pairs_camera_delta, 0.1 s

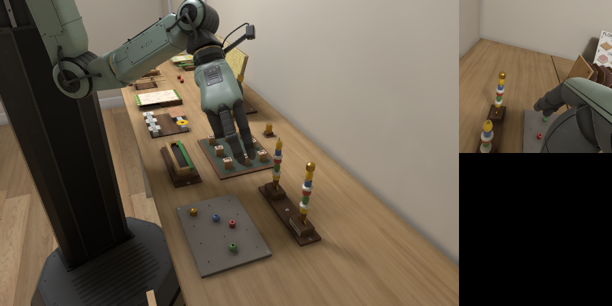R 29 -35 719, 31 80 52, 3 54 -84, 115, tips 19 -13 148, 31 123 150, 8 126 150, -13 48 80. Camera 528, 0 -84 -54

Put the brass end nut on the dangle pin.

position x=-2 y=+3 z=+0 rotation rx=+0.0 ry=-0.7 rz=+0.2 grip=-4 thumb thumb_x=+0 thumb_y=+7 thumb_z=+1 index index_x=+0 index_y=-2 index_z=+0 middle middle_x=+0 middle_y=-4 middle_z=-1 ring ring_x=+0 ring_y=+0 ring_z=+0
